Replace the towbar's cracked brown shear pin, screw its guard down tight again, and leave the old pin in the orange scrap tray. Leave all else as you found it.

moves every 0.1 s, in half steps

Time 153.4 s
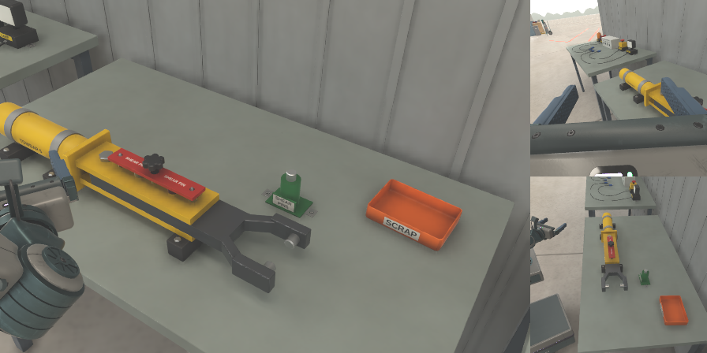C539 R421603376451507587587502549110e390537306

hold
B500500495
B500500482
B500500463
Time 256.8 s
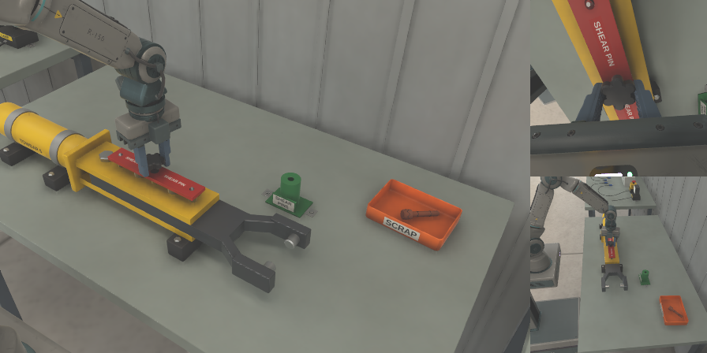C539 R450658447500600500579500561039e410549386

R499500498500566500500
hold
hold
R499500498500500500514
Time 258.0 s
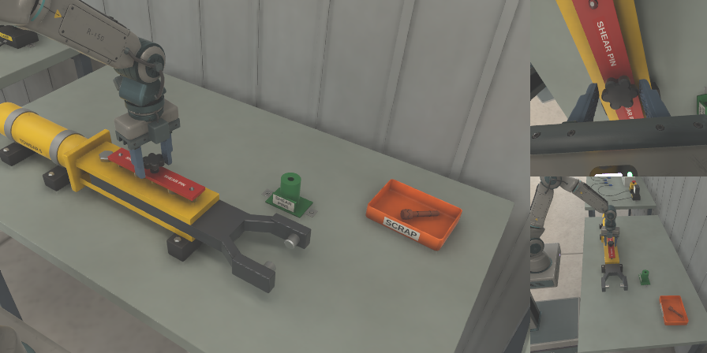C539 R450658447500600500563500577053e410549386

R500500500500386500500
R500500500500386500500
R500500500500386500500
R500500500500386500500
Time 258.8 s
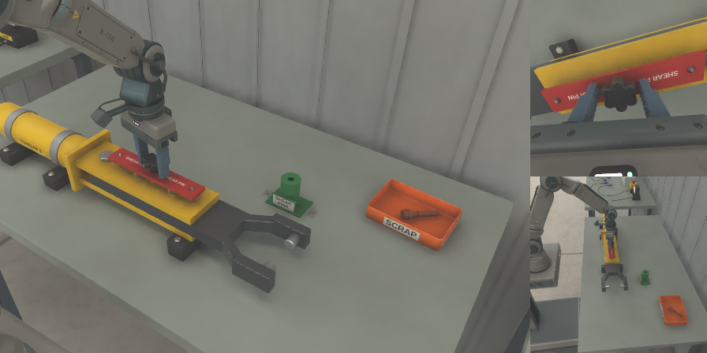C539 R450658447500600500420500560053e420548381

R499500498500386500500
R500500500500386500500
R500500500499384498500
R500500500499384498500
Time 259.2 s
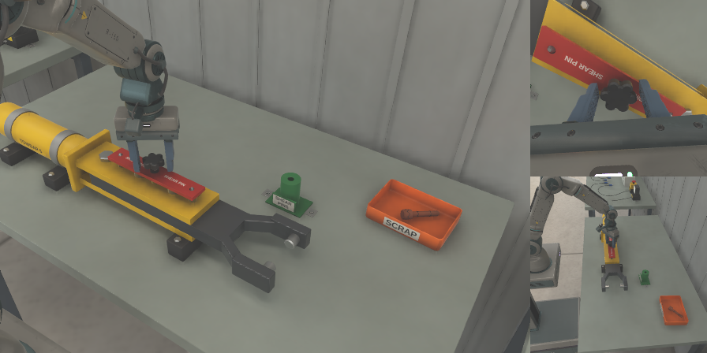C539 R450658447500600499401500484053e424548380

R500500500500386500500
R500500500500388500500
R500500500500386500500
R497500500500386500500
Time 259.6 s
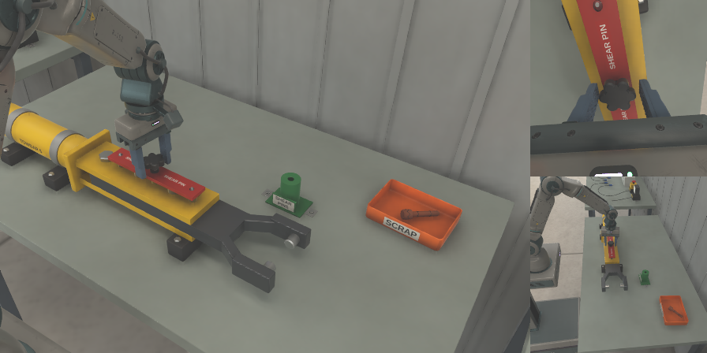C539 R450658447500600500443499418053e429548378

R500500500500386500500
R500500500500386500500
R500500500500386500500
R500500500500386500500
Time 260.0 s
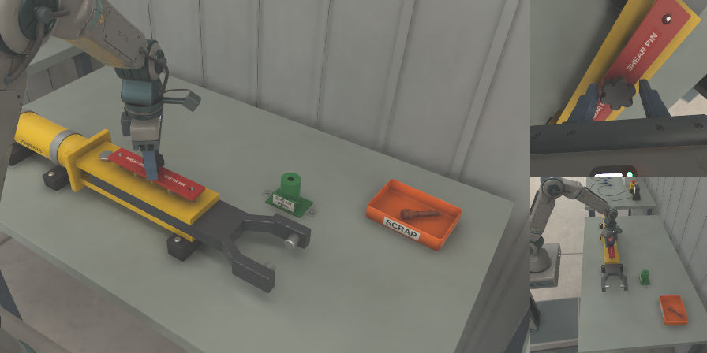C539 R450658447499600500520500402053e434549376

R500500500500386500500
R500500500500386500500
R500500500500414500500
R500500500500456500500
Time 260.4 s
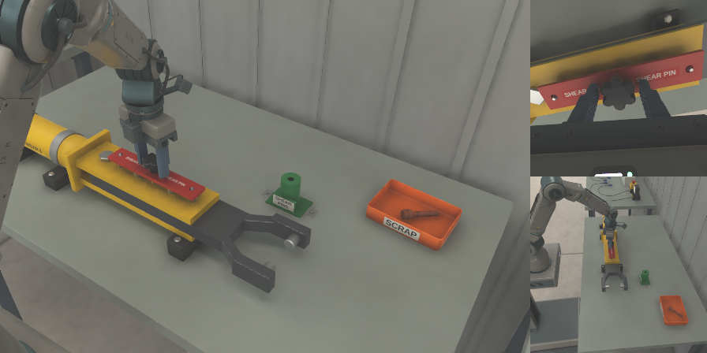C539 R450658447499600500577500436053e439550375

hold
R500500500500500500460
R500500500500502500460
R500500500500502500460
hold
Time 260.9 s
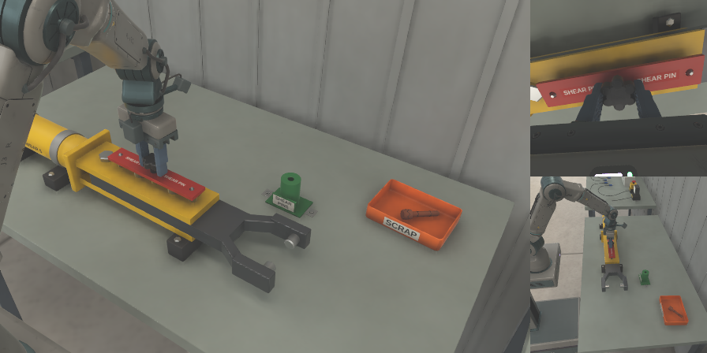C539 R450658447500600500578500437039e439550375

hold
R500500500500528500500
R500500500500570500500
R500500500500602500500
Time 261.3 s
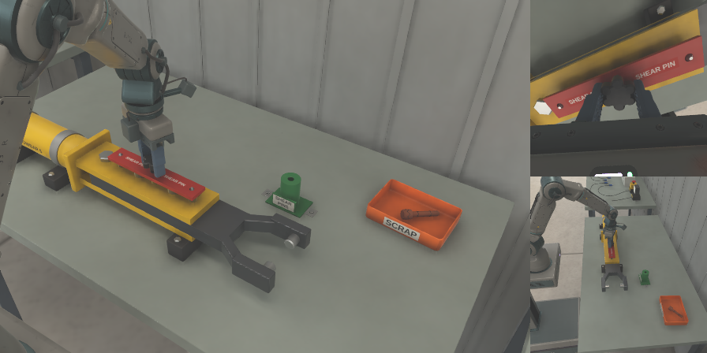C539 R450658447500600500555500416039e438550375

R502500499500614500500
R502500499500616500500
R500500497500614500500
R500500497500614500500
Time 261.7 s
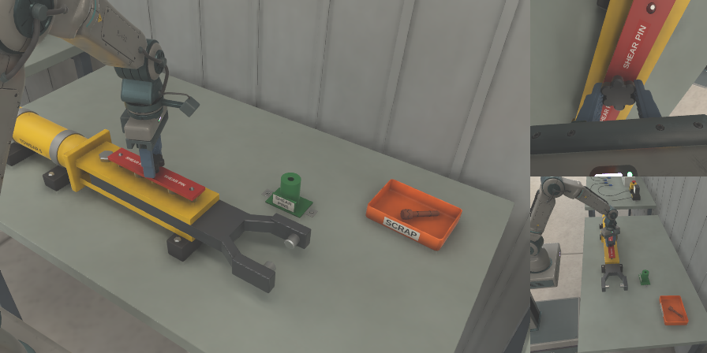C539 R450658448499600499478499402039e433549377

R500500497500614500500
R502500496500616500500
R502500496502614499500
R500500494502614499500
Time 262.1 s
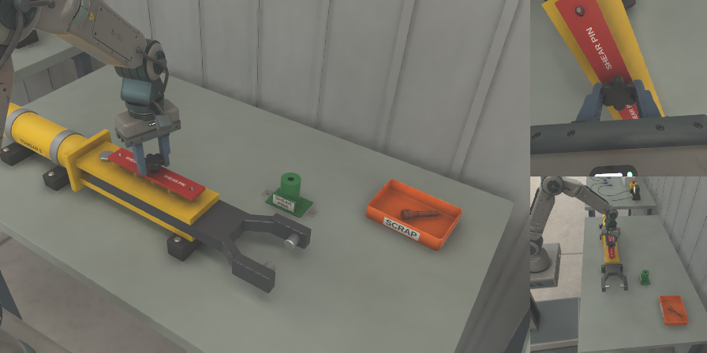C539 R450658448499600499414499448039e428548379

R500500494500614500500
R500500494500616500500
R500500494500616500500
R500500494500614500500
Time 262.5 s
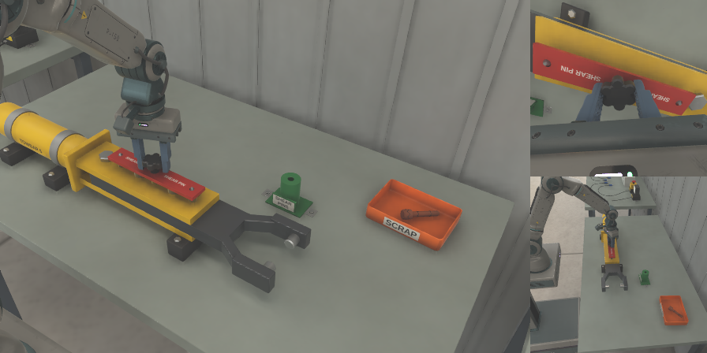C539 R450659448499600499404499527039e424548381

R499500493500614500500
R499500493500614500500e470500507
R498500494500616500500
R498500494500616500500
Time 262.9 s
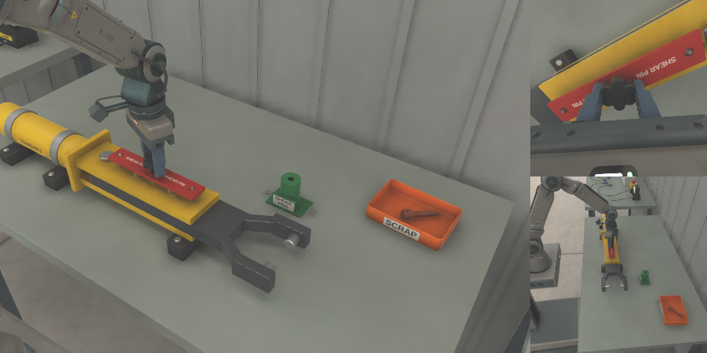C539 R450659448500600500453500588039e418548382

R498500494500614500500
R498500494500614500500
R498500494500614500500
R499500496500614500500
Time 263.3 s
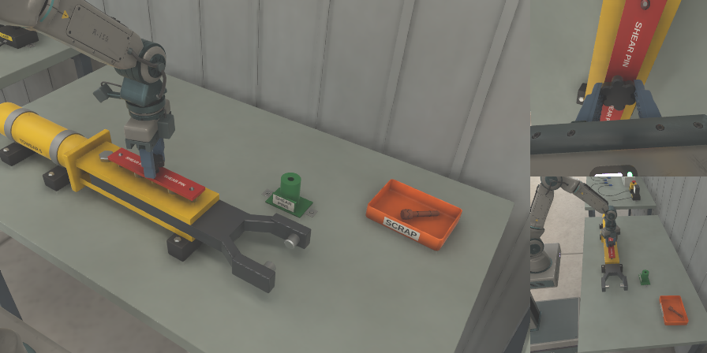C539 R450659448500600500530500595039e414549384

R499500496498614501500
R499500496498614501500
R497500497500614500500
R499500498500588500500
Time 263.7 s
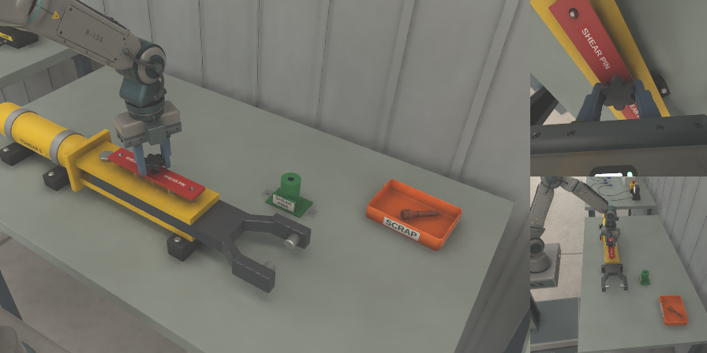C539 R450659447500600500589500546039e409550387

R499500498500544500500
hold
hold
R499500498500500500514
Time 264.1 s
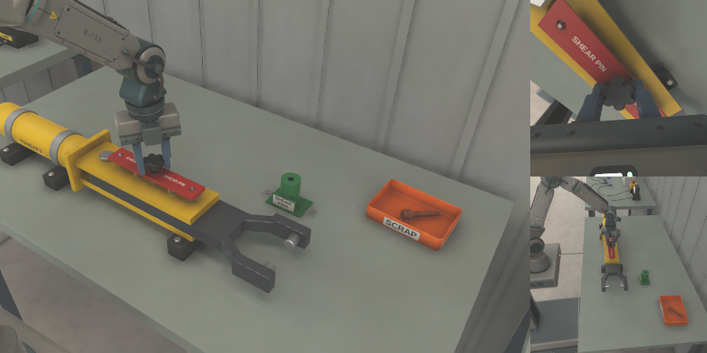C539 R450659447500600500593500536039e407550387

hold
hold
hold
R502500499500490500500
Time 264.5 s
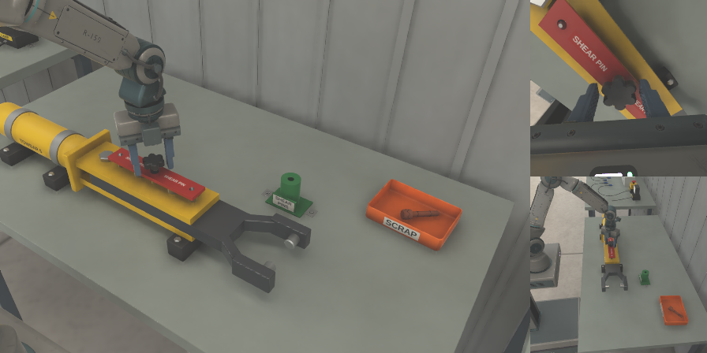C539 R450659447500600500593500536053e407550387

R502500499500450500500
R500500500500410500500
R500498500500390500500
R500498500500386500500
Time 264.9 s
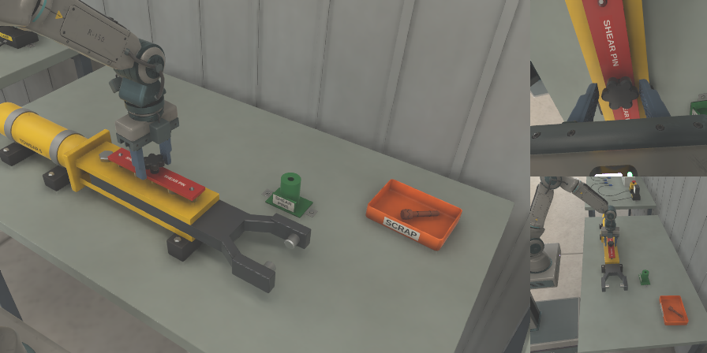C539 R450658447500600500555500583053e411549385

R500500500500386500500
R500500500500386500500
R500500500500386500500
R500498500500386500500
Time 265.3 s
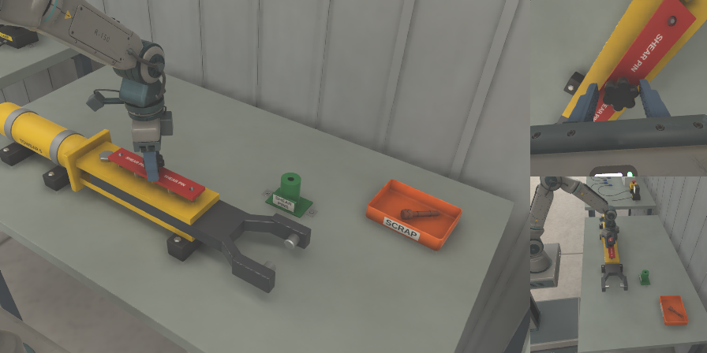C539 R450659447500600500478500598053e416548383

R500500500500386500500
R500500500500386500500
R500500500500386500500
R500500500500386500500
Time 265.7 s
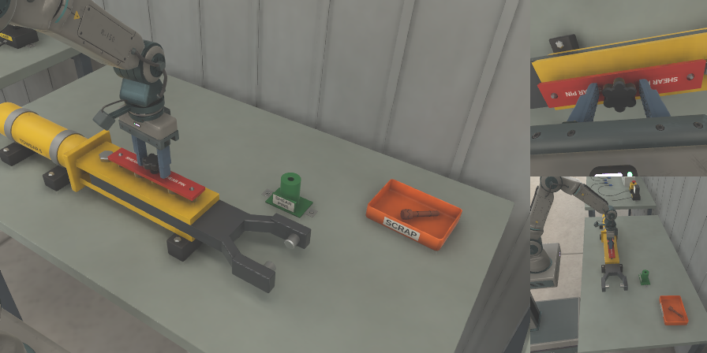C539 R450658447499600500415500552053e420548381

R500500500499386498500
R500500500499386498500
R500500500500386500500
R500500500500386500500
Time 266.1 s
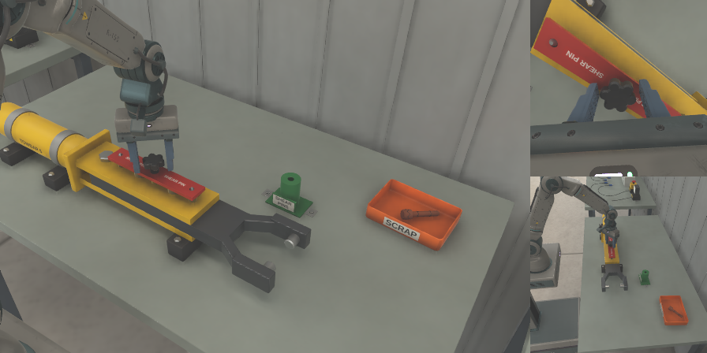C539 R450659447500600500403499475053e425548380

R500500500500386500500
R498500501500386500500
R500500500500386500500
R500500500500384500500
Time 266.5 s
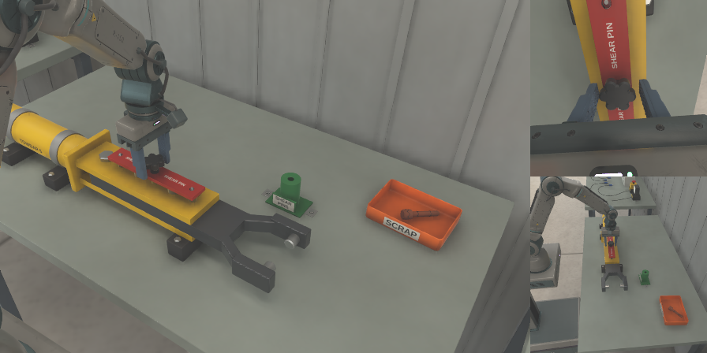C539 R450659447500600500451499413053e429548378

R500500500500384500500
R500500500500386500500
R500500500500386500500
R499500498500386500500
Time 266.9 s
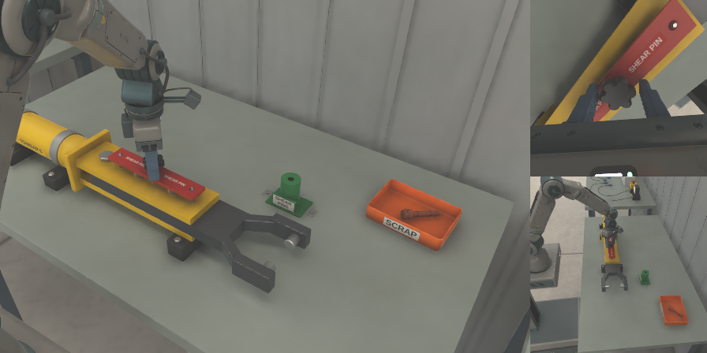C539 R450658447499600500530500405053e435549376

R500500500500386500500
R500500500500396500500
R500500500500436500500
R500500500500476500500
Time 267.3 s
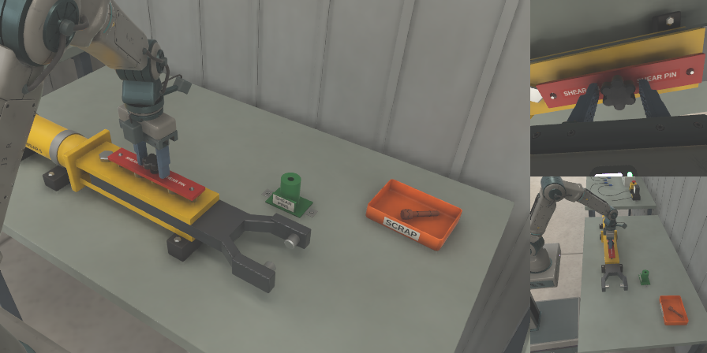C539 R450658447499600500578500437053e439550375

hold
R500500500500500500460
R500500500500500500460
R500500500500500500460
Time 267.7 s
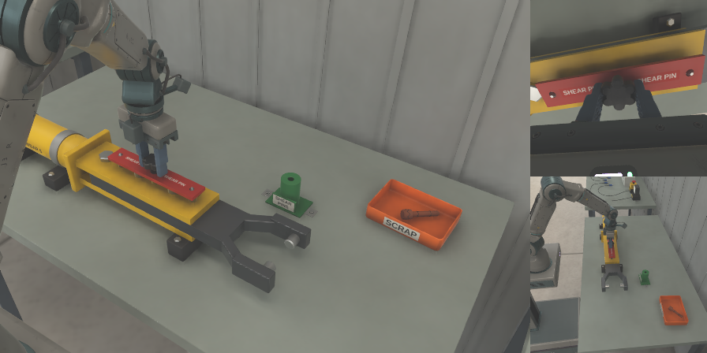C539 R450658447500600499578500437039e439550375

R500500500500500500490
R500500500500510500490
R500500500500548500490
R500500500500586500500
R500500500500604500500
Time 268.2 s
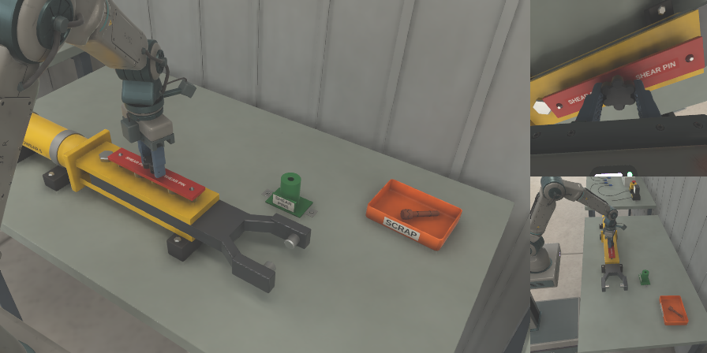C539 R450659447499600499556500417039e437550375

R502500499500608500500
R502500499500608500500
R502500499500610500500
R500500497500610500500
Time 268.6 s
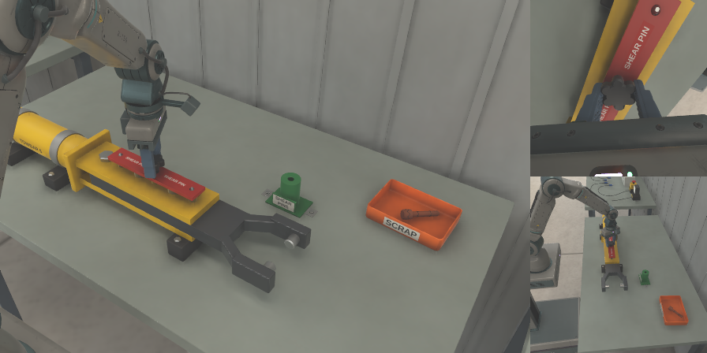C539 R450659448499600499483499401039e432549377

R502500496500608500500
R502500496500608500500
R502500496500608500500
R500500494500610500500
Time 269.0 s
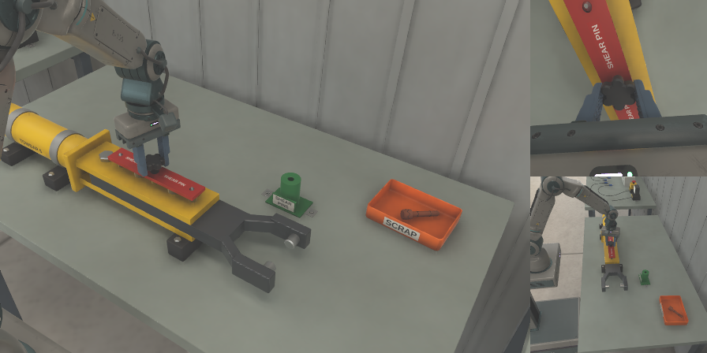C539 R450659448499600499420499440039e428548379

R500500494500610500500
R500500494500608500500
R500500494500608500500
R499500493500608500500
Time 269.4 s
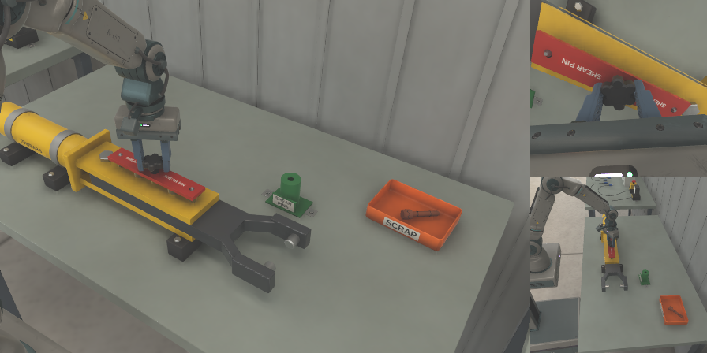C539 R450659448499600500401499513039e424548381

R499500493500610500500
R499500493500610500500e471498509
R499500493500608500500
R498500494500608500500
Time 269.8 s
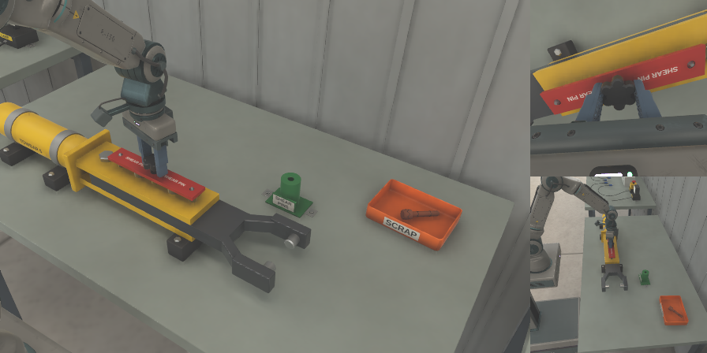C539 R450659448500600500437500578039e419548382

R498500494500608500500
R498500494498608501500
R498500494498604501500
R498500494500588500500
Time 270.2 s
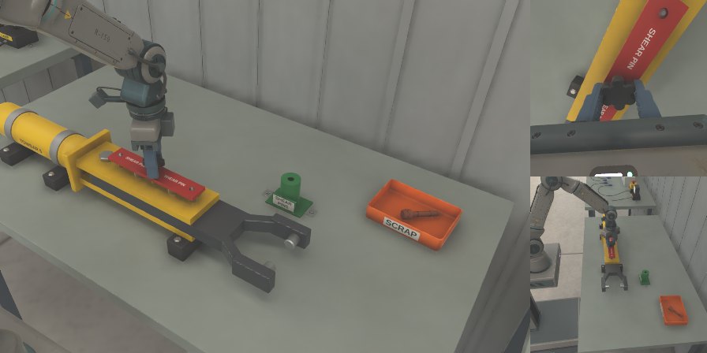C539 R450659448500600500508500600039e415548384

R497500497500566500500
R497500497500550500500
R497500497500540503500
R497500497500532503500
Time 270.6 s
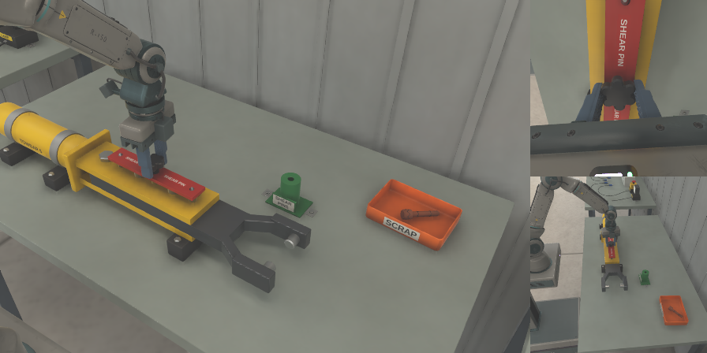C539 R450659448500600500544500590039e412549385

R497500497500524500500
R499500496500516500500
hold
hold
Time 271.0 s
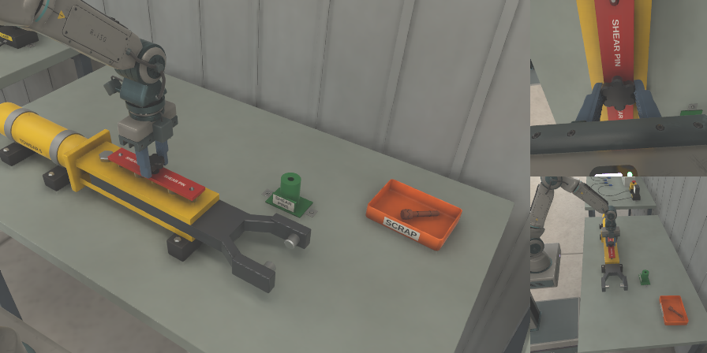C539 R450659448500600500552500586039e412549385

R500500500500500500500
hold
hold
hold
R500500500500500500527
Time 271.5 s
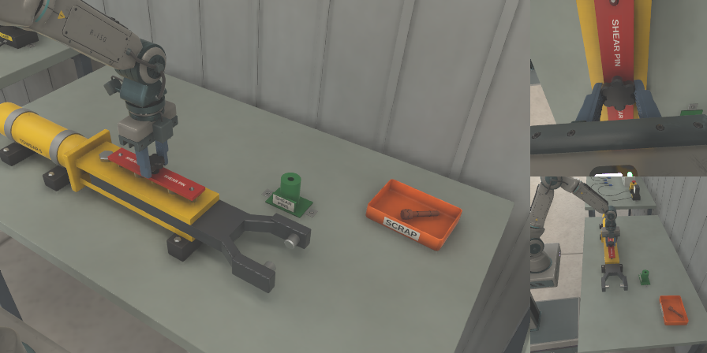C539 R450659448500600500552500586039e412549386

hold
hold
hold
R500496497500500500540
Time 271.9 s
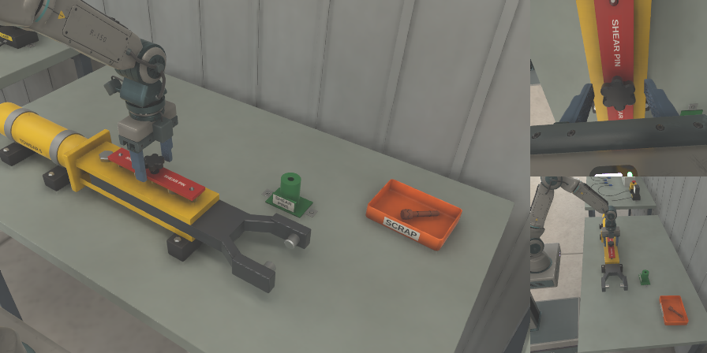C539 R450659448500600500552500585066e412549386

R499468496500504500540
R498434494500504500514
R495398488
R492382481
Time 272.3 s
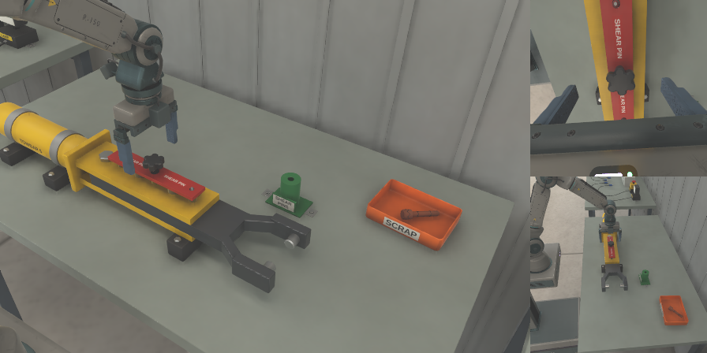C539 R449647446500600500553500585110e411545379

R492390478
R493416482
R497454490
R499482496
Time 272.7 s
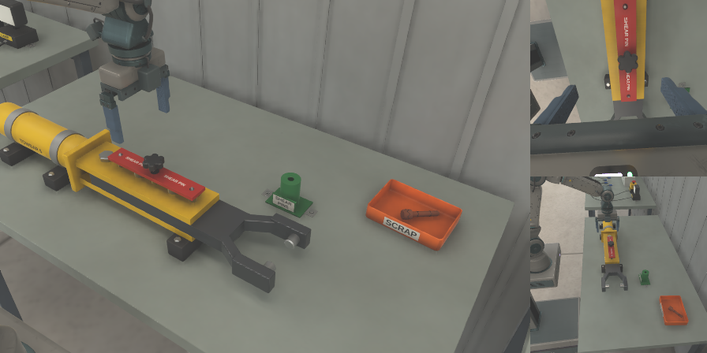C539 R448629443500600500553500584110e410541368

hold
hold
hold
hold
